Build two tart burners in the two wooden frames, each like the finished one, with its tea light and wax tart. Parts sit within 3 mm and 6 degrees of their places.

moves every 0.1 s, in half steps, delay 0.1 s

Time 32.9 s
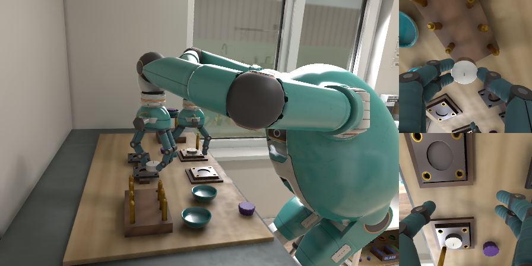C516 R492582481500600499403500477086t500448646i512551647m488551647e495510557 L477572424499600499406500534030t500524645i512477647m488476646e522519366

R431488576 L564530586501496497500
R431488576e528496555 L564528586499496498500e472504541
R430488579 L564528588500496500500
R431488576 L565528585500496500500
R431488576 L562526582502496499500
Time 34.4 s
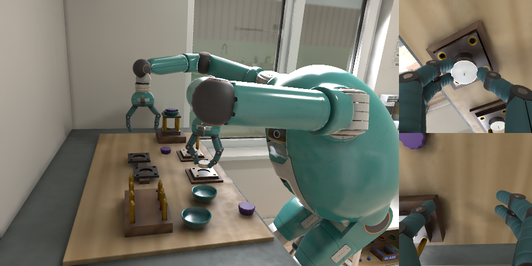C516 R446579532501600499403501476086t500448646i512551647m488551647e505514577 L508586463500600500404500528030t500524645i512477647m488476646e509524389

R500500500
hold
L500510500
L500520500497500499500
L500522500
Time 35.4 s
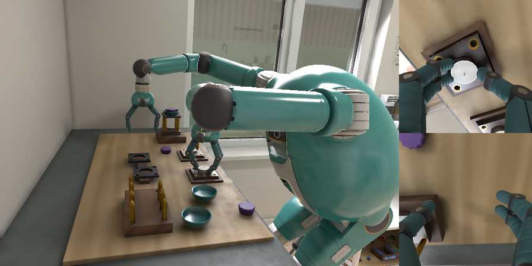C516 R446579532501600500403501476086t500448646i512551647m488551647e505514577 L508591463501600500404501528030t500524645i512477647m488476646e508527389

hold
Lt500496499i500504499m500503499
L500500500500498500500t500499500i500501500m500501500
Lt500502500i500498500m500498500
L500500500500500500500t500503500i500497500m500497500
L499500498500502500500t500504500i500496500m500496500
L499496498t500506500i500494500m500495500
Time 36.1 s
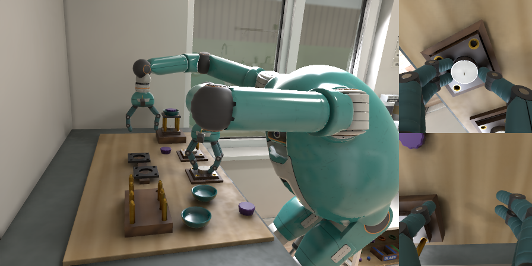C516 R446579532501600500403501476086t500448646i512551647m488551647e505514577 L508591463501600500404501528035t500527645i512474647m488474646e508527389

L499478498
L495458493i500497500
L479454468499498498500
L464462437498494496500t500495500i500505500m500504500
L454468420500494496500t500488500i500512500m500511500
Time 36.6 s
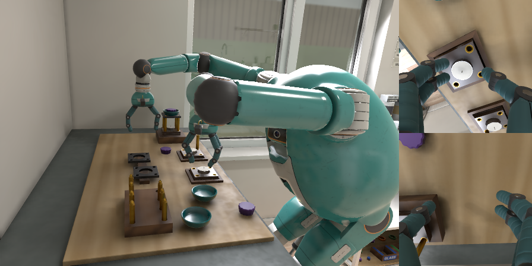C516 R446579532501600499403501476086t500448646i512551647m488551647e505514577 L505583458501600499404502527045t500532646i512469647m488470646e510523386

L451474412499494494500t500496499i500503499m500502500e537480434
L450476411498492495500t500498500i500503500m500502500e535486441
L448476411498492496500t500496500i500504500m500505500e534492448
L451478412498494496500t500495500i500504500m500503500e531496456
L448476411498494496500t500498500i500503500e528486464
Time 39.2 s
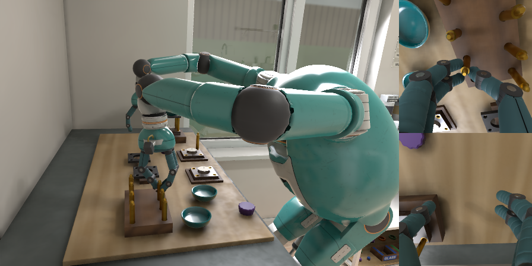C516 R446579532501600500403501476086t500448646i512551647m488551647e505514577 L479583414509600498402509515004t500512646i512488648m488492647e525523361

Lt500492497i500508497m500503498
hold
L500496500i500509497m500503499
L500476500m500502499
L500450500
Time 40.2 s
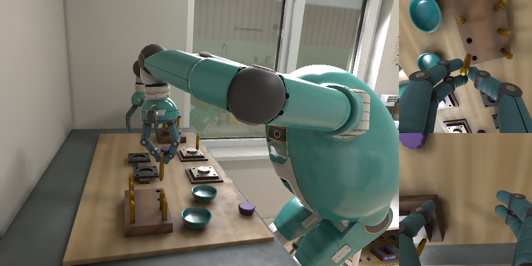C516 R446579532501600500403501476086t500448646i512551647m488551647e505514577 L480566422509600499401509513000t500510646i512489648m488497645e523517364

L509508612500492500500
L509510610500492500500
L509508610500492500500
L509508612502492499500
L509508612502492499500
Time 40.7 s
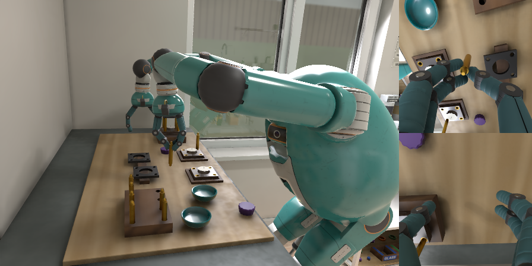C516 R446579532501600500403501476086t500448646i512551647m488551647e505514577 L482568452509600499401509505000t500510646i512489648m488497645e512516384

L510508609500492500500
L510508609500492500500
L510508609500492500500
L509508612503492501500
L509506610503492501500
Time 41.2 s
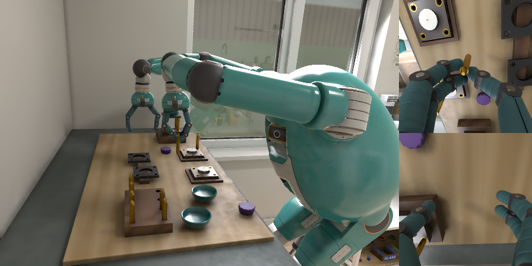C516 R446579532501600500403501476086t500448646i512551647m488551647e505514577 L485571482510600500400510498000t500510646i512489648m488497645e506517410

L510508607500492500500
L509510605500492500500
L510512598501492502500
L508514573501494502500
L504516544503496501500
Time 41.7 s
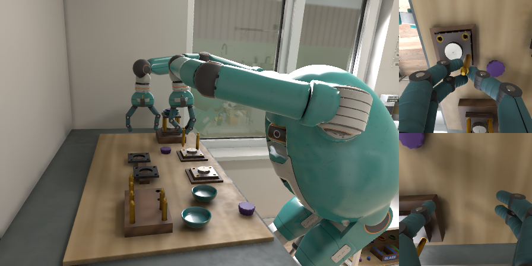C516 R446579532501600500403501476086t500448646i512551647m488551647e505514577 L488573510509600500401509490000t500510646i512489648m488497645e509518438

L500510520
L499504507
hold
hold
L497506497495500498500
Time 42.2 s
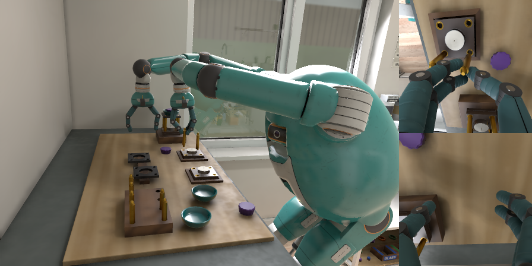C516 R446579532501600500403501476086t500448646i512551647m488551647e505514577 L488575514509600502401509489000t500510646i512489648m488497645e511520444

L495512498491500495500
L497516499
L500518500t500495498i500510496
L500516500
L500512500
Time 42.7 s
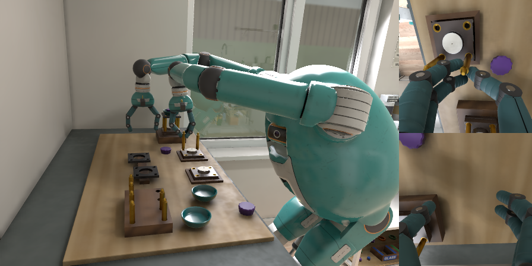C516 R446579532501600500403501476086t500448646i512551647m488551647e505514577 L488579514511599498401511489000t500510646i512489648m488497645e512521447

L500508500
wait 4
Lt500497499i500505498
Lt500501500i500501500
Lt500502500i500498500m500498500
Lt500503500i500497500m500497500
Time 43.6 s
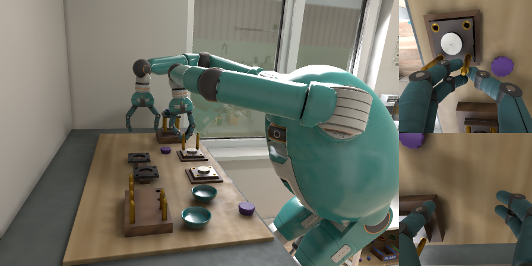C516 R446579532501600500403501476086t500448646i512551647m488551647e505514577 L488580514511599498401511489001t500511646i512488648m488497645e511522447

Lt500504500i500496500m500495501
L499496498t500508500i500493499m500490501
L499478494m500488501
L499458487i500496499m500490501
L498444470
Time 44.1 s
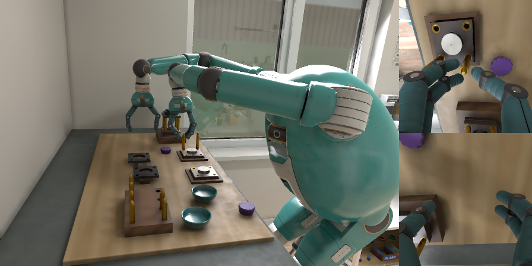C516 R446579532501600500403501476086t500448646i512551647m488551647e505514577 L487577513511599498401511489018t500519646i512481647m488486645e511520445

L497440449m500497501
L495462424m500498501
L493488405
L494504396
L494504396500500500500
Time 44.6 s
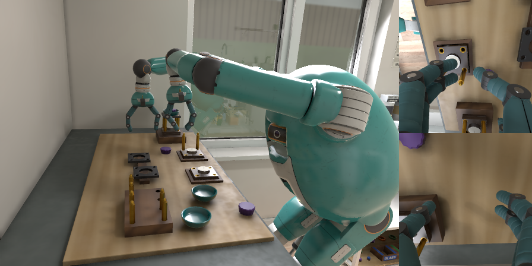C516 R446579532501600499403501476086t500448646i512551647m488551647e505514577 L486568494511599498401511489022t500520646i512481647m488482647e506515423

L494504396
L493502398500500500500
L492504397
L494504396502502499500
L495504398e525498406
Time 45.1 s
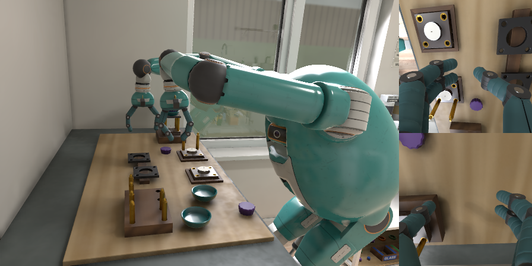C516 R446579532501600499403501476086t500448646i512551647m488551647e505514577 L485569469510599499401510489022t500520646i512481647m488482647e507516401

L494502396500500500500
L495502398
L495504398500500500500
L493504398501500502500
L492504397
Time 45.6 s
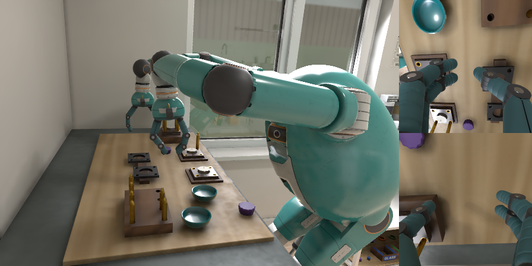C516 R446579532501600499403501476086t500448646i512551647m488551647e505514577 L483570441510599500401510490022t500520646i512481647m488482647e515517377

L494504396
L495504398500500500500
L494508402
L496512410500500500500
L497514434
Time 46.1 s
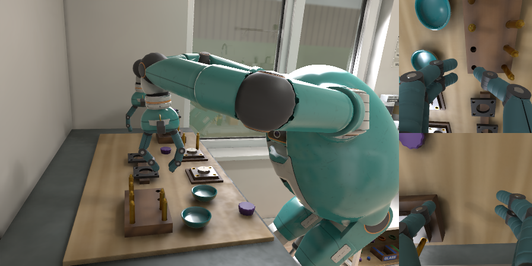C516 R446579532501600499403501476086t500448646i512551647m488551647e505514577 L481571413509600501401509490022t500520646i512481647m488482647e527518359

L498514460e521498482
L498510481
L498504495
hold
hold
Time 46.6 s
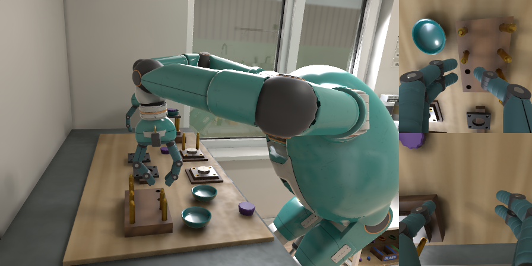C516 R446579532501600500403501476086t500448646i512551647m488551647e505514577 L480574403509600501401509490022t500520646i512481647m488482647e532519355

L505506502
L508516503
L507532501
L503542501t500495500i500505500m500505500
L500534500t500494500
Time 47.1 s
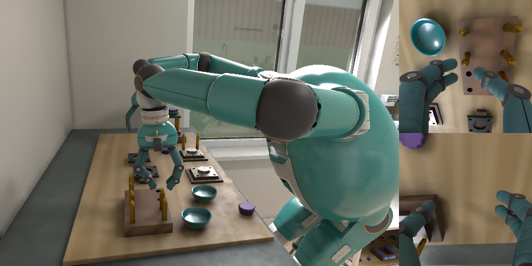C516 R446579532501600500403501476086t500448646i512551647m488551647e505514577 L481578403509600500401509490022t500520646i512481647m488482647e532520354

L498520501t500494500i500505500m500506500
L500508500t500494500i500505500m500506500
Lt500494500i500505500m500506500
Lt500494500i500505500m500506500
Lt500499500i500501500m500506500
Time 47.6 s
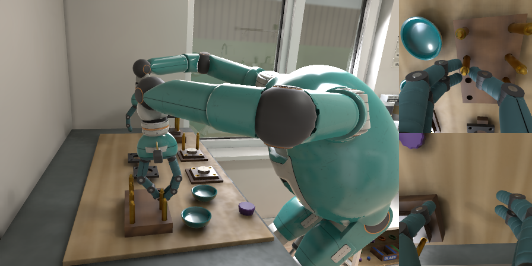C516 R446579532501600500403501476086t500448646i512551647m488551647e505514577 L482583403509600500401509490007t500512646i512487647m488489647e532522354

Lt500498499i500502499m500501499
Lt500495498i500505498m500502499
Lt500492496i500507497m500503497
Lm500503498
L500496500t500493497i500508497m500503499
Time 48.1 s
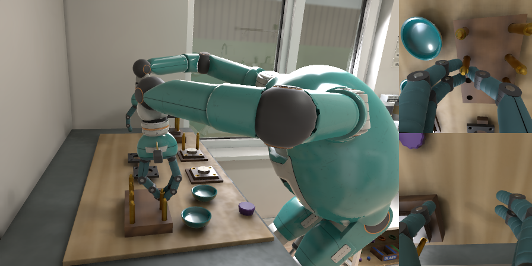C516 R446579532501600500403501476086t500448646i512551647m488551647e505514577 L482583403509600501401509490002t500510646i512487647m488494646e532522354

L500478500t500494498
L500454500t500495498
L500426500
L501416506
L509442542
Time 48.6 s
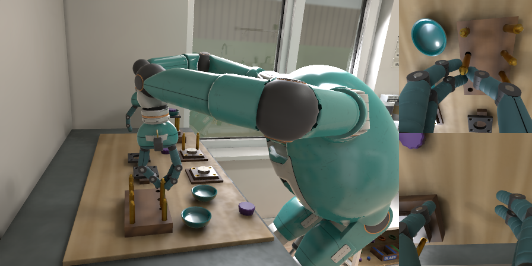C516 R446579532501600500403501476086t500448646i512551647m488551647e505514577 L482574403509600501401509489000t500509645i512487647m488497645e532519354

L517480580
L521502598e462496538
L523506601e460496544
L523508603502498499500e460494548
L523508603e457498556
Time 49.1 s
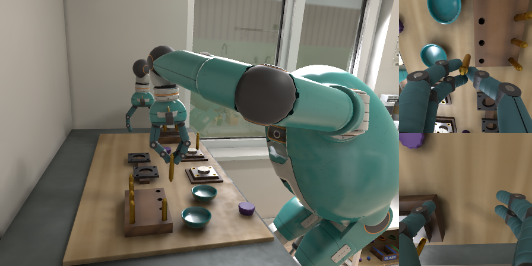C516 R446579532501600500403501476086t500448646i512551647m488551647e505514577 L487567425509600501401509489000t500509645i512487647m488497645e523515365

L522508600
L522508600
L523506601
L523506601
L523506601
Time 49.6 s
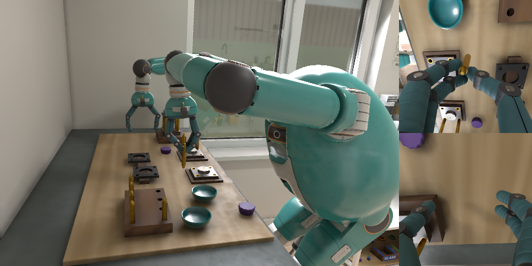C516 R446579532501600500403501476086t500448646i512551647m488551647e505514577 L492569450510600501401510489000t500509645i512487647m488497645e514516380

L522506600
L523506603
L523506603
L523508601
L523508601
